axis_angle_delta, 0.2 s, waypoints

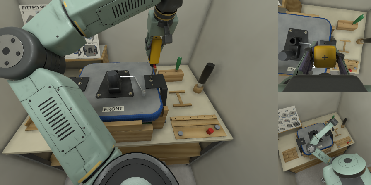R 690 -101 1106, 42 4 -91, 10 -99 0, 41. Base. Head -4 47. Camera 234 -5 1328, 68 -5 -73, -7 -100 0

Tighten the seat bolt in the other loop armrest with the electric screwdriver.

position: 0.1 0.0 -0.5; rotation: -0.10 0.89 -0.44 1.0; gripper: 3.2
base: 0.0 0.0 0.0
